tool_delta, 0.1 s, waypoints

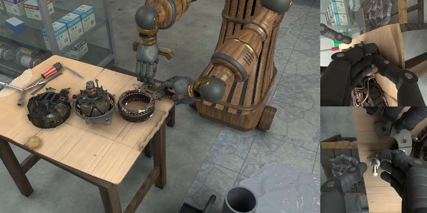R -51 696 917, 0 100 0, -41 0 -91, 22, tips 0 -20 145, 23 19 146, 0 20 147, -23 19 147. L 14 716 857, -55 54 64, 34 84 -42, 0, tips 0 7 144, 23 -4 146, 0 -7 147, -23 -8 148. Camera 1242, -1 68 74, 100 2 0

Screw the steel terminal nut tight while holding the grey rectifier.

R499501499500500408501t500500500i500499500m500500500r500500500 L500501500500500498500t500498500i500501500m500505498r500504498
